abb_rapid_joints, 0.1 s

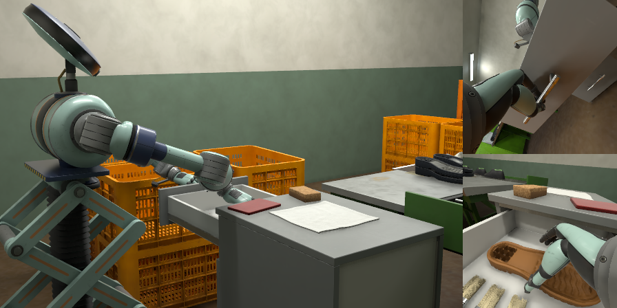R joints 70 15 -95 78 30 -104 160, 635 -140 47, 48 -7 -87, 7 -99 11, 96, tips 15 -10 124, 21 101 125, 4 104 125, -13 104 121. L joints 81 48 -123 68 -159 -42 -155, 625 249 38, 51 -36 -79, 0 91 -41, 2, tips 14 -41 123, 20 -55 127, 4 -60 125, -13 -56 121. Torso joints 221. Camera -448 -1662 614, 54 83 -17, 84 -55 -1
T_ROB_R: MoveAbsJ [69.8,15.1,-95.4,77.6,29.6,-104.3,160.2], vmax, fine, tool0;
T_ROB_R: g_MoveTo 96.0;
T_ROB_R: Set_thumb [15.0,-10.1,123.7];
T_ROB_R: Set_index [20.9,101.4,125.5];
T_ROB_R: Set_middle [3.5,103.8,125.4];
T_ROB_R: Set_ring [-12.7,104.1,121.4];
T_ROB_L: MoveAbsJ [81.1,48.0,-123.1,68.3,-159.5,-42.1,-155.1], vmax, fine, tool0;
T_ROB_L: g_MoveTo 2.0;
T_ROB_L: Set_thumb [14.1,-40.7,123.0];
T_ROB_L: Set_index [19.6,-55.3,126.8];
T_ROB_L: Set_middle [4.4,-60.0,125.3];
T_ROB_L: Set_ring [-13.2,-56.2,121.2];
Set_torso [220.7];

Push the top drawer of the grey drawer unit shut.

T_ROB_R: MoveAbsJ [73.7,16.5,-94.3,82.3,32.5,-108.5,159.4], vmax, fine, tool0;
T_ROB_R: Set_thumb [15.2,-10.1,123.8];
T_ROB_R: Set_index [20.9,103.2,125.5];
T_ROB_R: Set_middle [3.6,103.4,125.4];
T_ROB_R: Set_ring [-12.7,103.0,121.4];
T_ROB_L: MoveAbsJ [81.1,47.8,-123.2,68.0,-159.5,-42.3,-154.9], vmax, fine, tool0;
T_ROB_L: g_MoveTo 0.0;
T_ROB_L: Set_thumb [17.9,-72.3,105.2];
T_ROB_L: Set_index [19.6,-33.3,118.8];
T_ROB_L: Set_middle [4.1,-54.3,123.3];
T_ROB_L: Set_ring [-12.2,-49.2,118.2];
